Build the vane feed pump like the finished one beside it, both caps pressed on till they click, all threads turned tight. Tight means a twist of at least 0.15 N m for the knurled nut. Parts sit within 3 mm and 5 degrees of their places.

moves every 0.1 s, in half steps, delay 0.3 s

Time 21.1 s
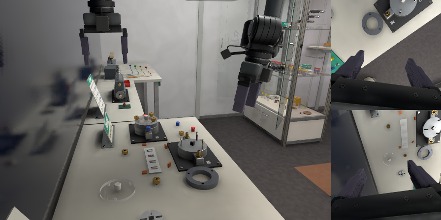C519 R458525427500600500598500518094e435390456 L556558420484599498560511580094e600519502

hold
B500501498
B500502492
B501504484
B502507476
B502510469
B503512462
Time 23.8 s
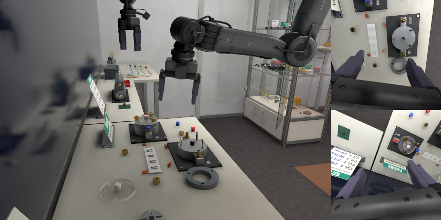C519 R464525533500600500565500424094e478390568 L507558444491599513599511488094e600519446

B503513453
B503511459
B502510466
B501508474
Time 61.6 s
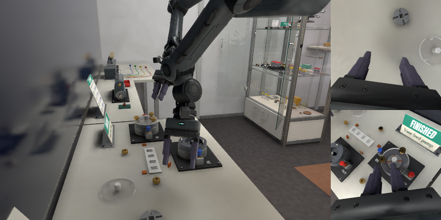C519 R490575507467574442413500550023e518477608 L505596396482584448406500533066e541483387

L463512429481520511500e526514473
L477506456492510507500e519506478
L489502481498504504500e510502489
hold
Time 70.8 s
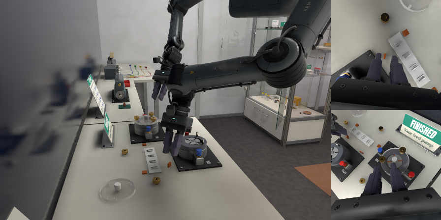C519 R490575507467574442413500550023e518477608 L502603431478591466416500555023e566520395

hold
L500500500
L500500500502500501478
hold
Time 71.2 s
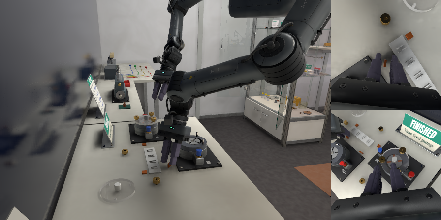C519 R490575507467574442413500550023e518477608 L501608429478591466416500555023e565519395

hold
hold
hold
hold
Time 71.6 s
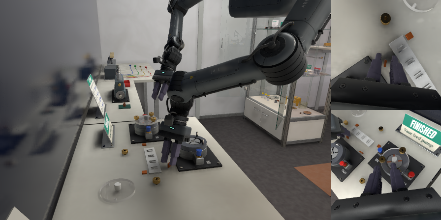C519 R490575507467574442413500550023e518477608 L501608429478591466416500555023e565519394

hold
hold
hold
hold
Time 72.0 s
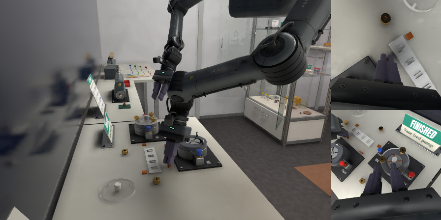C519 R490575507467574442413500550023e518477608 L501608429478591466416500555004e565519394

L500486500
L501470503500506500500
L502458505498528499500
L506454510498550499500
L514452513500562500500
L524454520500566500500
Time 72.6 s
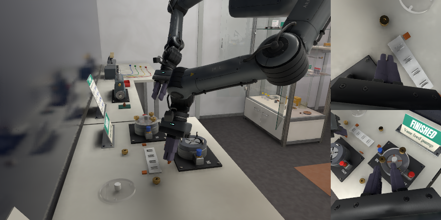C519 R490575507467574442413500550023e518476608 L502601430473591470425500566004e566518391

L531460528500566500500
L535468532501568498500
L540474532501568498500
L544480534500566500500
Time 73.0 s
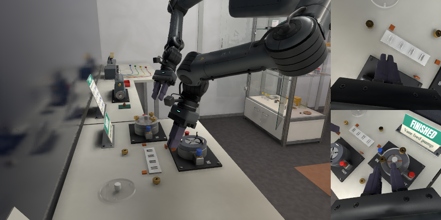C519 R490575507467574442413500550023e518476608 L506592434462591484461500592004e566508377

L547488536500568500500
L546496538502568501500
L544508534502564501500
L541516531500560500500
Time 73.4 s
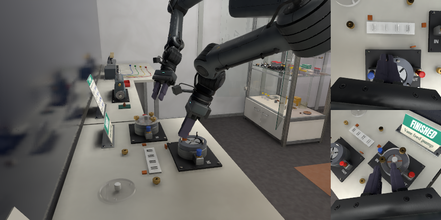C519 R490575507467574442413500550023e518476608 L516588442460591504512501599004e566498367

L531516524500544500500
L518514513500526500500
L508508506
hold
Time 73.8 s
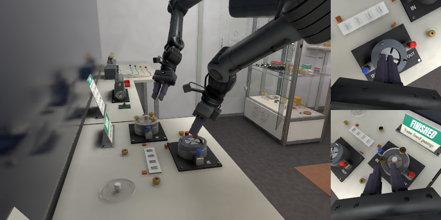C519 R490575507467574442413500550023e518476608 L525591449465591522554500584004e566493364

L500500500
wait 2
L501504498501502498500
L502508496
L502514496
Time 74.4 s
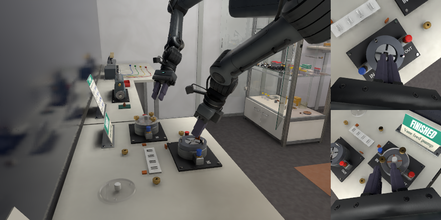C519 R490575507467574442413500550023e518477608 L526591449466591523556500583004e566493364

L501518498
L500518500
L502518501
hold
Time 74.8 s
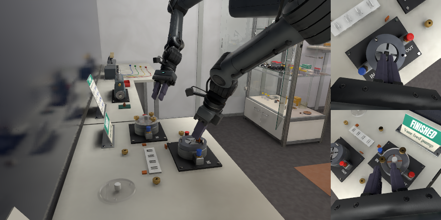C519 R490575507467574442413500550023e518477608 L526594448467591523557499582004e566494365

L500504500
hold
hold
L500498500500500500510
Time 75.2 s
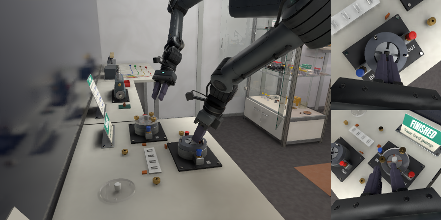C519 R490575507467574442413500550023e518477608 L526597448467591523557499582004e567496365

L500498500500500500509
hold
hold
hold
hold
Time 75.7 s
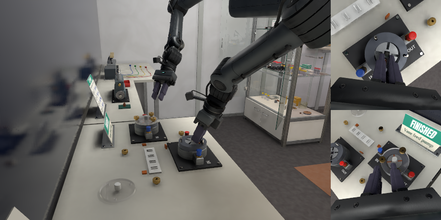C519 R490575507467574442413500550023e518477608 L526597448467591524557499582014e567495365

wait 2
L500488500
L495474497499498497516
L467470480496486494500
L439474464493474488500
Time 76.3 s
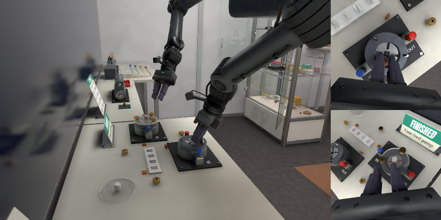C519 R490575507467574442413500550023e518477608 L526596448467591523557499582013e567495365

L420490455491466482500
L410506448490460480500
L410520448492458479500
L410528448492460479500
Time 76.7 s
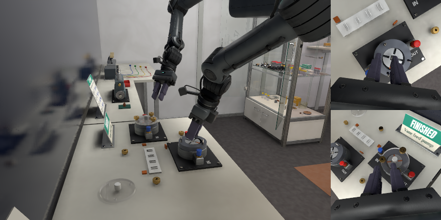C519 R490575507467574442413500550023e518477608 L514591442472595514542499591029e561492368

L413532450495462478500
L418534454497462479500
L433534459498466481500e453504580
L447530468498472486500e458500579
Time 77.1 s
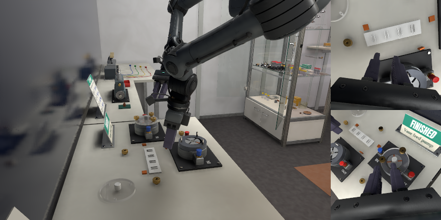C519 R490575507467574442413500550023e518477608 L495596430486599503512499599029e550493381

L452528470499476488500e465504587
L462524477499484493500
L475518483500490496500
L485508489
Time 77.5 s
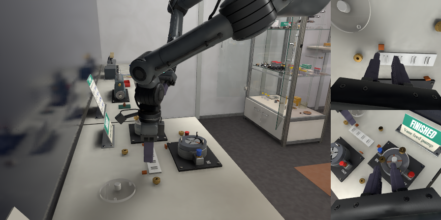C519 R490575507467574442413500550023e518477608 L483603424497600500491500600029e541494400

L494502495
hold
hold
hold
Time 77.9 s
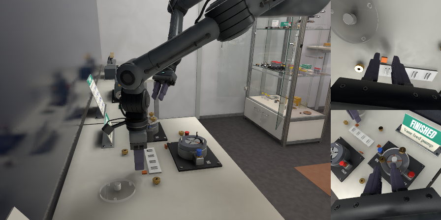C519 R490575507467574442413500550023e518477608 L478606421501600501485500599029e538495410

L501516498499498502500
L504532497497496501500
L508536502
L499524502500498500500
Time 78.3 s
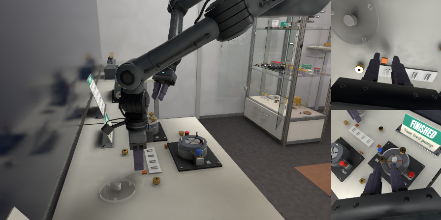C519 R490575507467574442413500550023e518477608 L478607421500600500484500599029e538496411

hold
hold
L497500496
L498500499500500500471
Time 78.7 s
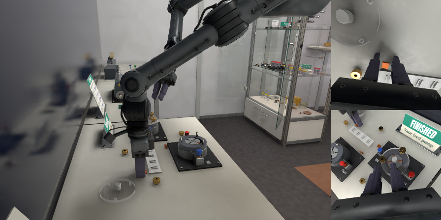C519 R490575507467574442413500550023e518477608 L479612421500600500483500598029e539500424

hold
hold
hold
hold
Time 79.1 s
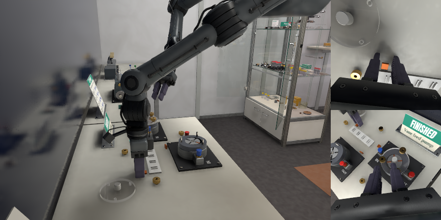C519 R490575507467574442413500550023e518477608 L478612421500600500482500598029e539500424

hold
hold
hold
hold
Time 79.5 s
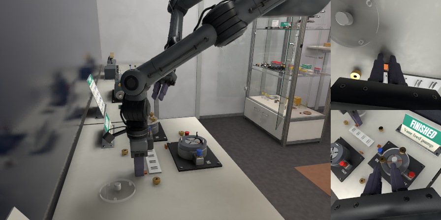C519 R490575507467574442413500550023e518477608 L478612421500600500483500598015e539500424

hold
L506492501e496494449
L503476499e498484415
L499468493498500504500e505486405
L507470499498500508500e524494394
L514470502499498515500e536502393
L514468498499498517500e539502410
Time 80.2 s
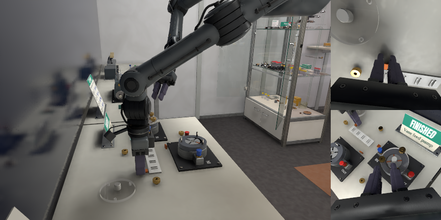C519 R490575507467574442413500550023e518477608 L479609421499600499483501598015e539497409

L513470500499498517500e539506428
L514470502497498516500e537504442
L521470499496498518500
L537466498495498529500
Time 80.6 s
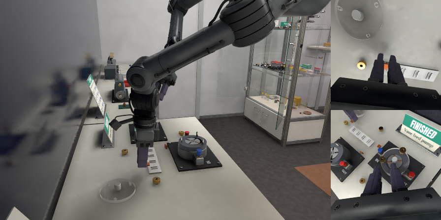C519 R490575507467574442413500550023e518477608 L481602420488599497481501598015e548498389

L555464495494496537500
L566464496493496539500
L561474498493496534500
L555482500492498531500
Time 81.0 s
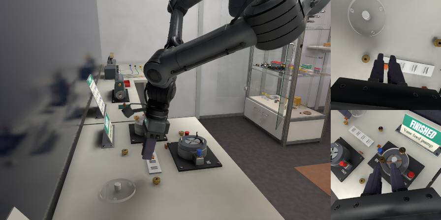C519 R490575507467574442413500550023e518476608 L487595420470595493479501598015e560498373

L554486499492498530500
L550488497493496528500
L537492496497498521500
L525496499498498514500
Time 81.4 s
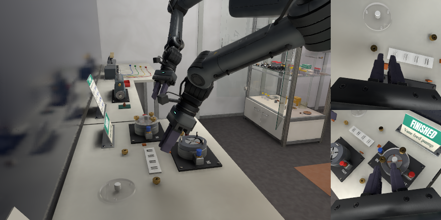C519 R490575507467574442413500550023e518476608 L501589419447584486476501597015e572495362

L521498499496498513500
L521498501497498512500
L521496499497498512500
L520498501498500513500e468502525
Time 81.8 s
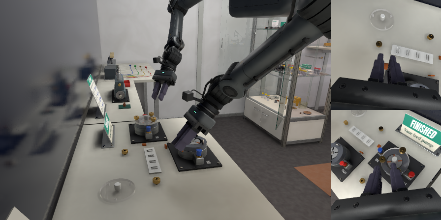C519 R490575507467574442413500550023e518476608 L509587418436575483474500597015e567490362

L520498501498500513500e513544515
L526498497497498512500e539568512
L525496494496496513500e532564522
L520498494495498515500e525562532
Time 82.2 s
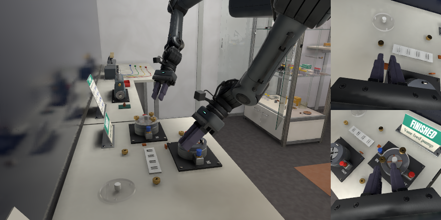C519 R490575507467574442413500550023e518477608 L513587418429568481474500597015e563491365

L524502500497498516500e536568531
L530502503497498516500e597584515
L529500499494496517500e641584507
L532502489493496519500e636566512
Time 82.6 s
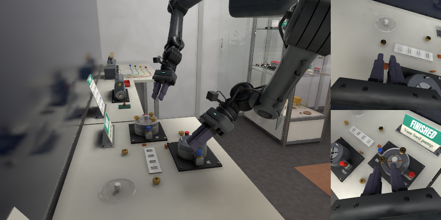C519 R490575507467574442413500550023e518477608 L520587418423560478473500596015e571505370

L529500490493498519500e609546517
L528500493494498517500e590534521
L533502496493498519500e585530527
L548510496492496527500e604536547
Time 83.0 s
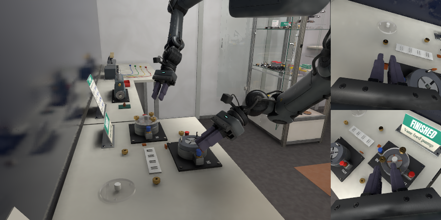C519 R490575507467574442413500550023e518477608 L526587417417550474471500596015e598520372

L564518495490496535500e619540570
L571526496486496538500e611536588
L562536496486496538500e584536607
L548544496486496538500e558536630
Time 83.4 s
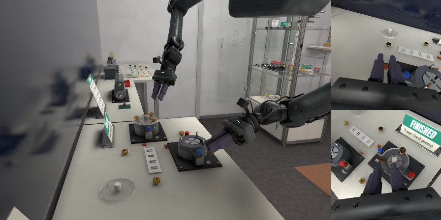C519 R490575507467574442413500550023e518477608 L535588416411533470468500595015e621527382

L538546500490496526500e534528623
L523544502e512516586
L505530498499500502500e501508545
L497512496
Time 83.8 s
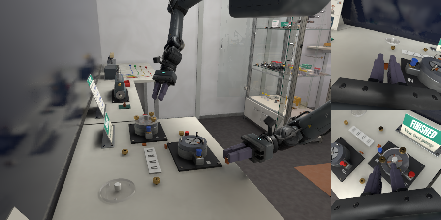C519 R490575507467574442413500550023e518477608 L547597415406504465465500594015e634534408

hold
hold
hold
hold
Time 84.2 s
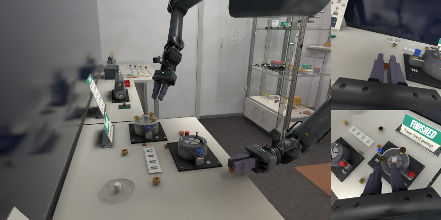C519 R490575507467574442413500550023e518477608 L549602415406502465465500594015e635535414

L500500500
L500504500
L500512500
L500516500
L499516502e497502525
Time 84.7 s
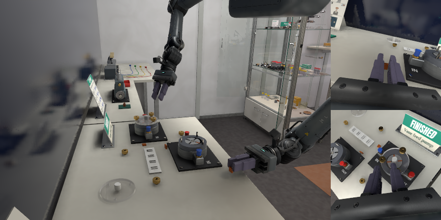C519 R490575507467574442413500550023e518477608 L549602415406502465465500594015e634536414

L500514500e502502523
L500512500e501502516
L500506500e500500509
L500502500
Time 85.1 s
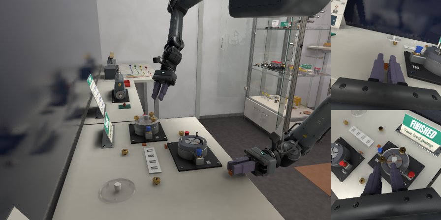C519 R490575507467574442413500550023e518477608 L549606415406502465465500594015e633536419

hold
hold
L500500500500500500513
hold
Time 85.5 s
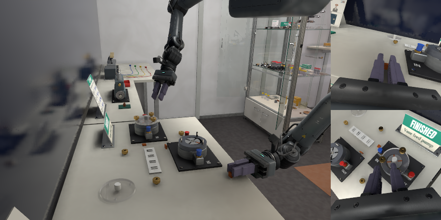C519 R490575507467574442413500550023e518477608 L549606415406502465465500594015e633536420

hold
hold
hold
hold
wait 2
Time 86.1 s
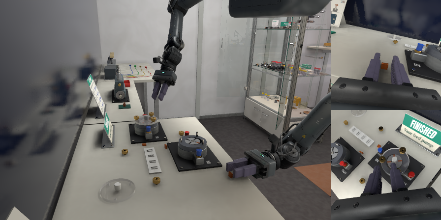C519 R490575507467574442413500550023e518477608 L549606415406502465465500594028e633536420

L500486500
L500474500501502498495e538486467
L498472499502514492500e553474435
L496476503505530485500
L494484504504546478500
L496494505503556470500
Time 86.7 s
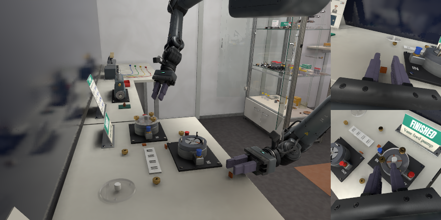C519 R490575508467574442413500550023e518477608 L549602415405505469469500595028e640533412

L497498505500560467500
L500500504498562468500
L501502503493562468500
L502502501490562469500
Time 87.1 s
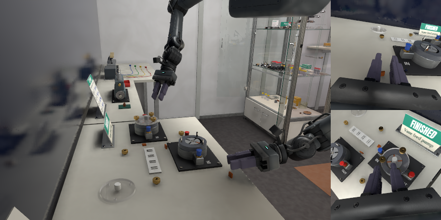C519 R490575507467574442413500550023e518477608 L548600417405528512513501599023e643520381

L505502498488564470500
L507502495482562472500
L506504492480562473500
L506504492478562476500
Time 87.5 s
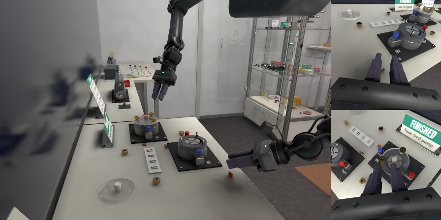C519 R490575507467574442413500550023e518477608 L548600417424547545551501586023e634503360

L506504487475558479500
L507504486476554482500
L503502488482542487500
L501502489487526494500
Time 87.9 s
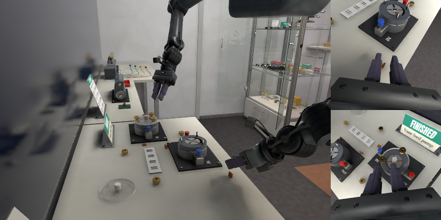C519 R490575507467574442413500550023e518477608 L550601415459567561584501555023e623495352

L501502494493514497500
hold
hold
hold
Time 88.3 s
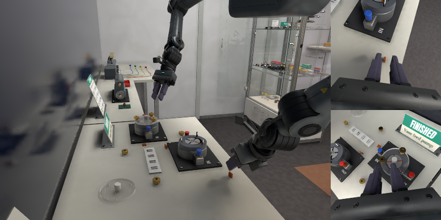C519 R490575507467574442413500550023e518477608 L551601413477575561594501535023e616494350

L495512511
L490524522
L491530523
L496528513
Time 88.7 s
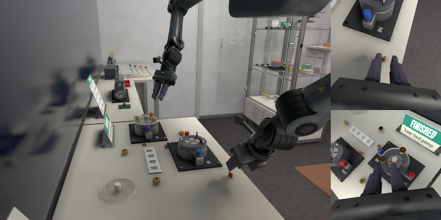C519 R490575507467574442413500550023e518477608 L550603415477576561594500535023e615495351

L500518504
L499506502
hold
L498500499500500500478
